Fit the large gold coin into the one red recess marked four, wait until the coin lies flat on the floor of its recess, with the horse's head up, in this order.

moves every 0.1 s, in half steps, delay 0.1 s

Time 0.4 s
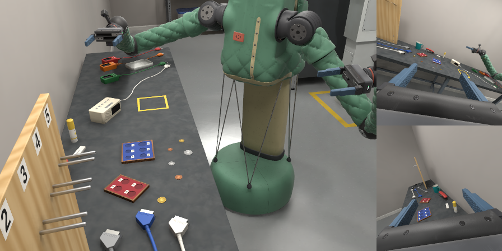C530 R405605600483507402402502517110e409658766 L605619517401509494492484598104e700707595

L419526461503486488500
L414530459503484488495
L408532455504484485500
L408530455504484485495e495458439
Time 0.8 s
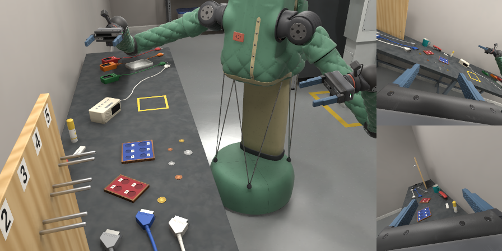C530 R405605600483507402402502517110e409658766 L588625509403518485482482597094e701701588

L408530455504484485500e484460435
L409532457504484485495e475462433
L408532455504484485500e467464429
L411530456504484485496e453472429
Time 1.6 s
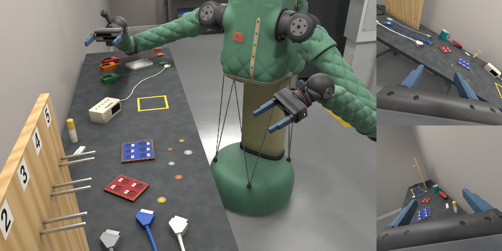C530 R405605600483507402402502518110e409658766 L549639489414540468458482589075e688688562

L412530458504484485500e396504448
L409530457504484485495e389504451
R503496503 L408528455504484485500e384502455
L409530457504484485495
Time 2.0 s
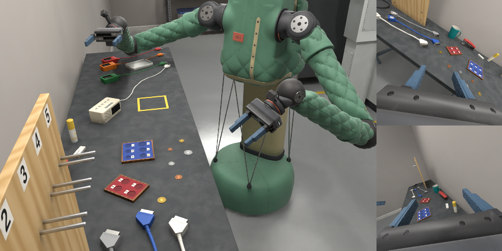C530 R405605600483507402402502518110e409658766 L530646480423550460447485583065e668688551

L412528458504484485500
L412528458504484485495
L411528456504484485500
L412530458504484485495
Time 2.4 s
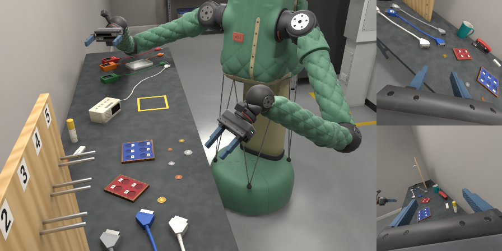C530 R405605600483507402402503518110e409658766 L511653471434559454437489577055e646687543

L411530456502484486500
L411530456502484486494
L411530456503484483500
L412532458505482482500e373470490
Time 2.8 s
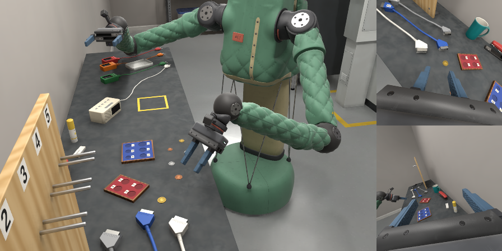C530 R405605600483507402402503518110e409658766 L492660461446567449428494569044e625683539

L418534464504484485500e394460488
L430538470501488488500e426454485
L451540473e446468491
L472544486501498497497e470488500
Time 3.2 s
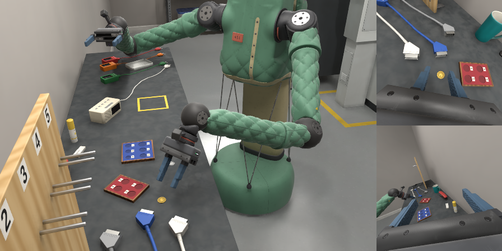C530 R405605600483507402402503517110e409658766 L476669453458573446421500561044e605675536

L487538495500500500497e489490496
L495522498501500502497e497486493
L499512498e496490495
hold
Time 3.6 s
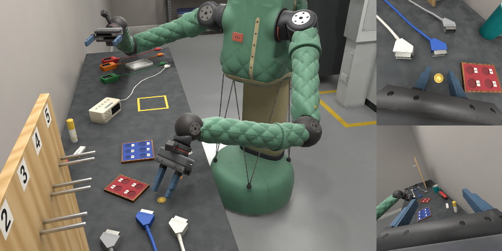C530 R405605600483507402402503517110e409658766 L472676452459574446421500561041e604673534

hold
R503496501
hold
L503498501
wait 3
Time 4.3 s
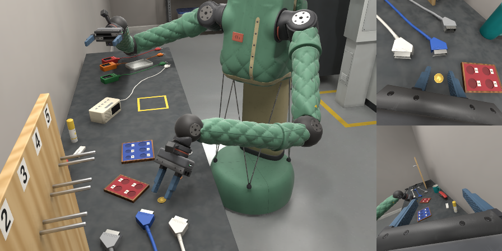C530 R405605600483507402402503517110e409658766 L472677452458574446421500561041e604672534

hold
L503496501
L503494503
hold
hold
L503496501
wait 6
L503504501
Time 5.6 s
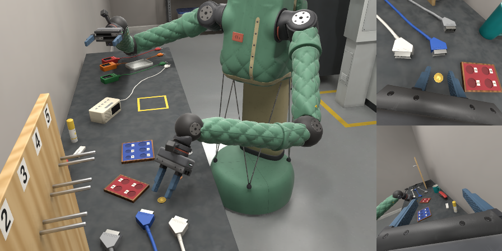C530 R405605600483507402402503517110e409658766 L473676452458574447421500561041e605672534

L502510504500500500497
L502518504
L500520504500500500496
L502518504
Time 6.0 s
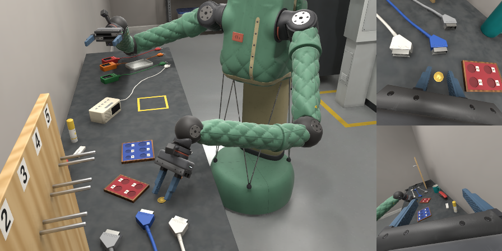C530 R405605600483507402402503517110e409658766 L472679453459574447421500561034e605673535

L501514502
L500508500
L500504500
hold
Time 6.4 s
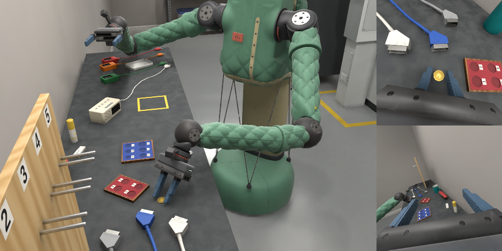C530 R405605600483507402402503517110e409658766 L472682453459574446421500561034e605675535

L502502499
L502502499500500500488
hold
hold
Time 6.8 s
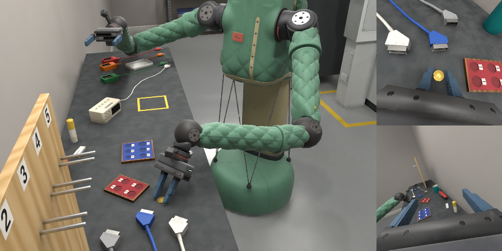C530 R405605600483507402402503517110e409658766 L472682453459573446421500561025e605675535

hold
hold
L502502499500500500496
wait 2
L498490501
L491476504
L476458511500502500500
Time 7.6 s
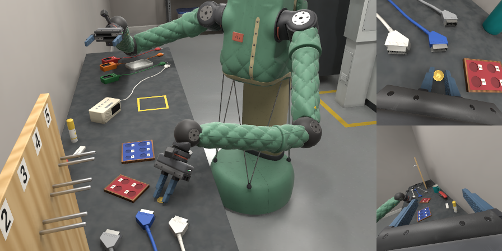C530 R405605600483507402402503517110e409658766 L471681453459573446421500561025e604675535

L462450517500506500500
L445462524500514500500
L431478528501520502500
L440496527501516502500
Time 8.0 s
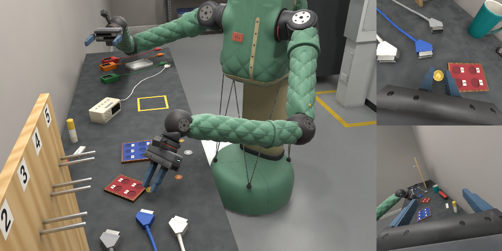C530 R405605600483507402402503517110e409658766 L461674457455574449425500567025e598670534

L458502519500510500500
R504496500 L473504512
L485504506
hold
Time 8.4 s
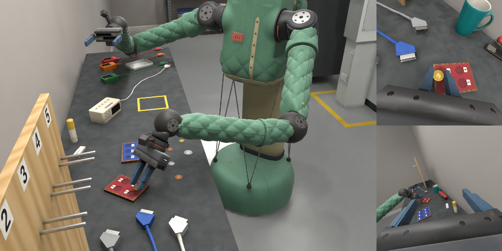C530 R405605600483507402402503517110e409658766 L452675460452574452430500571025e591668535

hold
hold
L492498506
L478500510
L459500516
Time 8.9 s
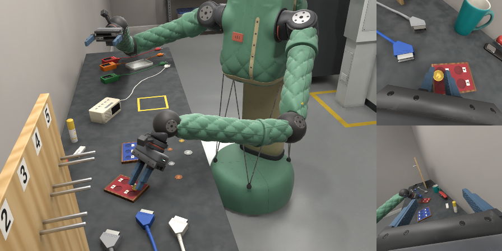C530 R405605600483507402402502517110e409658766 L451675461452574453430500571025e589669536

L448502516
R503496501 L445502520
L456502515
L468504512
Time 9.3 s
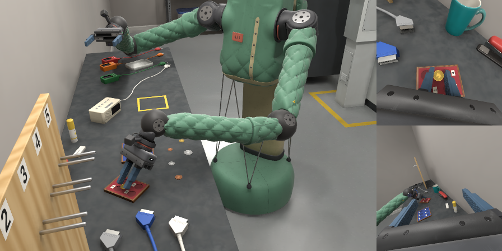C530 R405605600483507402402503517110e409658766 L441677464452574453430500571025e580667538

L482508508e475490507
R504496500 L492506506e487486499
L498504501e492484497
hold
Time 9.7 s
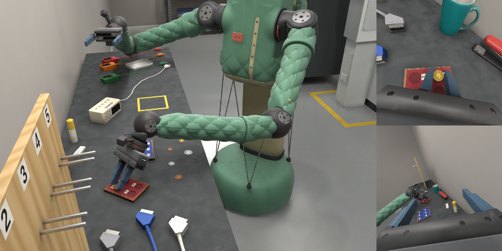C530 R405605600483507402402503517110e409658766 L436678466452574452430500571025e577665539

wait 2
L503496501
hold
L504496500
hold
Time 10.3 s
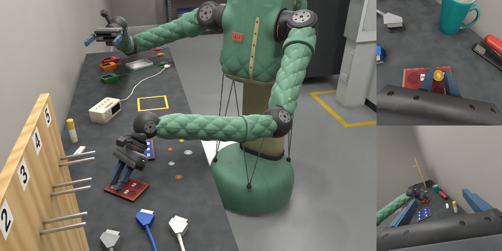C530 R405605600483507402402503517110e409658766 L435679466452574452430500571025e577664538

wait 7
L504496500
L506498499
hold
L506498499
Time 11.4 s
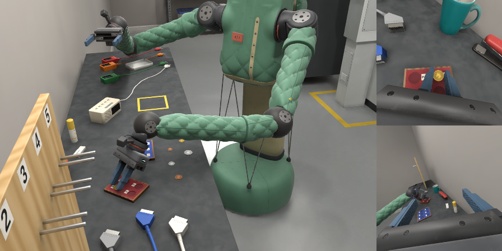C530 R405605600483507402402503517110e409658766 L436679466452574452430500571025e578664538

L504498500
L504498500500500500515
L502498499500500500509
L502496499
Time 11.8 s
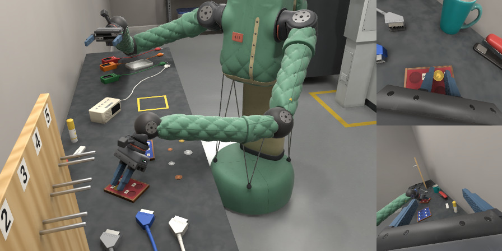C530 R405605600483507402402503517110e409658766 L436679465452574452430500571025e578664538

hold
hold
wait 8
L503496503
L503498503500500500488
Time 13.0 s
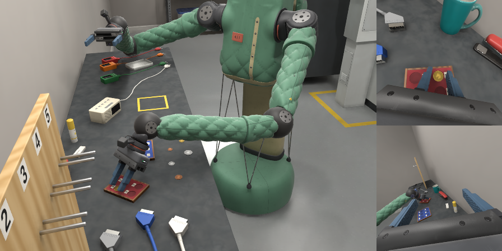C530 R405605600483507402402503517110e409658766 L436679465452574452430500571034e578664538

hold
hold
L503496501499500503495
hold
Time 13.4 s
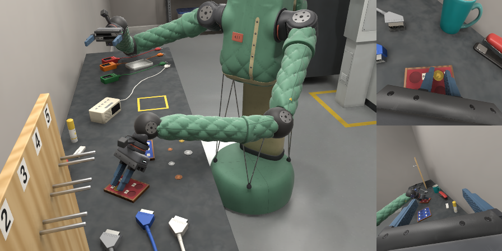C530 R405605600483507402402503517110e409658766 L436680465452574452430500571026e578664538

L504496500500500500500
hold
hold
hold
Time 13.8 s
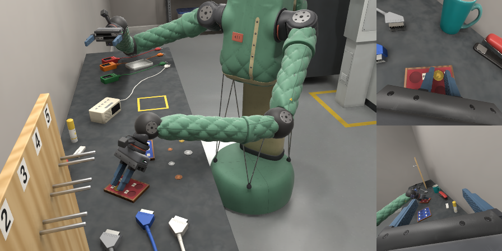C530 R405605600483507402402503517110e409658766 L436679465452574452430500571025e578664538

hold
L500494500
hold
L503496501500500500514
L504498500500500500509
hold
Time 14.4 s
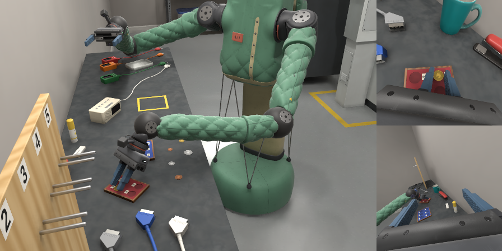C530 R405605600483507402402503517110e409658766 L436679465452574452430500571036e578664538

hold
hold
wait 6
L503488503500500500506
L508476508500500500516
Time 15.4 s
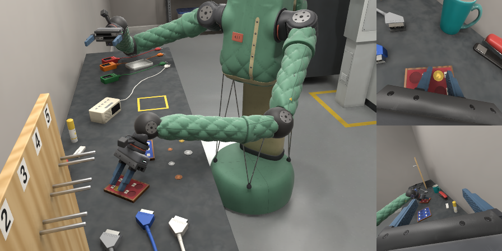C530 R405605600483507402402503517110e409658766 L436679465452574452430500571034e578664538

L515460515
L525448522501500502510
L536438532
L543436542500500500507
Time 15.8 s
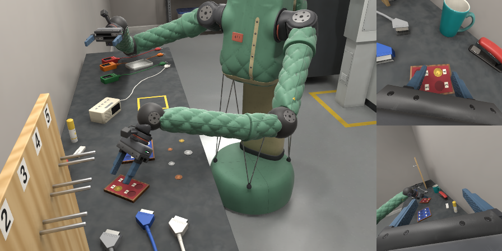C530 R405605600483507402402503517110e409658766 L440671469452573452430500571060e581663536

L541442539
L532454532
L525466522
R503498501 L515478515500500500503
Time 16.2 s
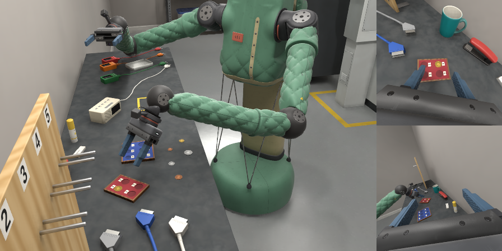C530 R405605600483507402402503517110e409658766 L447660476452573452430500571067e588662533

L510486507
L506490504
L505494502
hold
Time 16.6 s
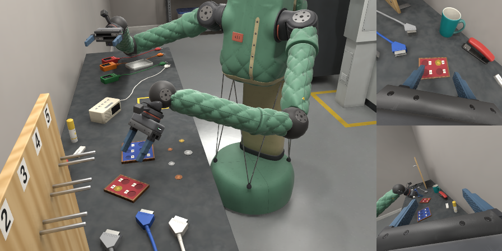C530 R405605600483507402402503517110e409658766 L449658478452573452430500571070e590662533

hold
hold
hold
L503496501
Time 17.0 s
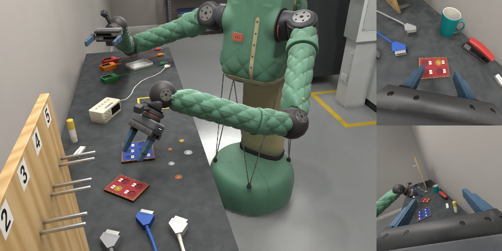C530 R405605600483507402402503517110e409658766 L449658478452573452430500571070e590662533

hold
hold
hold
hold
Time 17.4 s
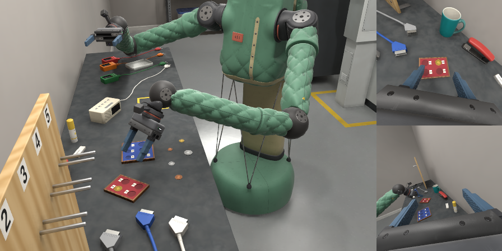C530 R405605600483507402402503517110e409658766 L449658478452573452430500571070e590662533

hold
hold
hold
hold
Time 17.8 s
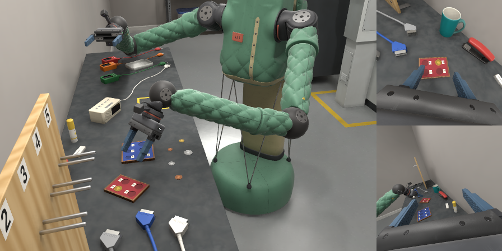C530 R405605600483507402402503517110e409658766 L449658478452573452430500571070e590662533

hold
hold
hold
hold
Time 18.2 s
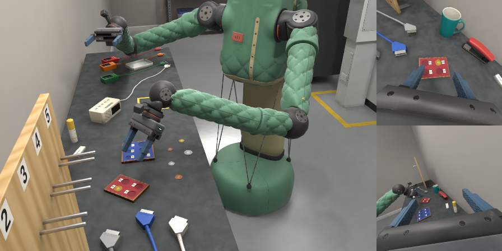C530 R405605600483507402402503517110e409658766 L449658478452573452430500571070e590662533

done
